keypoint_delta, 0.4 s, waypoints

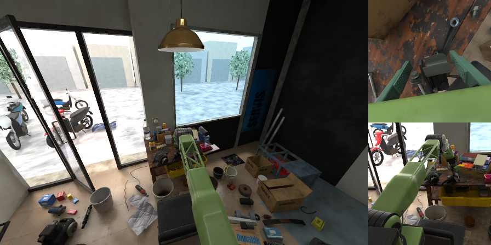R -46 960 1206, 14 96 26, 89 0 -46, 92. Base. Camera 1019, 0 43 90, 100 0 0

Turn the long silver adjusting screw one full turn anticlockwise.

R472394445499500500499500500 B500500500
